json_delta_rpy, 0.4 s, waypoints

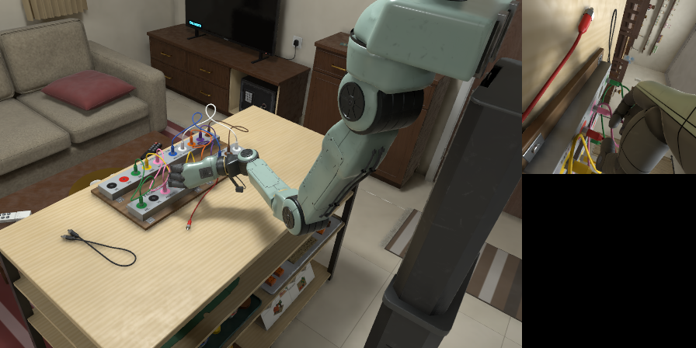R 716 -124 91, 92 -7 -37, 10 99 4, 8, tips 22 38 129, 23 78 131, 8 53 90, -14 49 79. Base. Camera -118 680 931, 43 -69 -58, -81 -58 9

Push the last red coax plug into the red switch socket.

{"arm": {"position": {"x": -41.9, "y": 6.9, "z": 28.0}, "rotation": {"roll": 0.0, "pitch": -0.1, "yaw": 0.0}, "grip": 0.06, "thumb": {"thumb_x": 0.1, "thumb_y": 0.0, "thumb_z": 0.0}, "index": {"index_x": 0.0, "index_y": -2.9, "index_z": 0.2}, "middle": {"middle_x": 0.0, "middle_y": 0.0, "middle_z": 0.2}, "ring": {"ring_x": -0.1, "ring_y": 0.5, "ring_z": -0.8}}, "base": {"forward": -0.1, "left": 0.0, "turn_left": 0.0}}
